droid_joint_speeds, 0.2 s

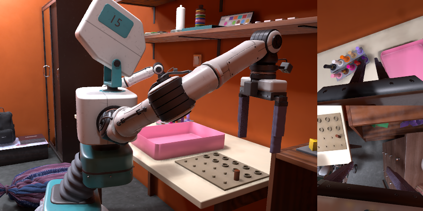R joints 155 64 -129 82 -68 115 -167, 389 -470 246, 0 0 -100, 0 -100 0, 128. L joints 107 76 -82 93 84 -84 18, 541 482 179, 53 4 -85, 3 -100 -3, 35. Torso joints 218. Base. Camera -87 -1075 463, 30 94 -17, 95 -30 2

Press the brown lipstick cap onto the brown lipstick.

[0.00, -0.01, 0.00, -0.01, 0.00, 0.01, 0.00, 0.00, 0.01, -0.14, -0.06, 0.51, 0.06, 0.03, 0.35, 0.73, -0.003, 0.000, 0.000, 0.00]
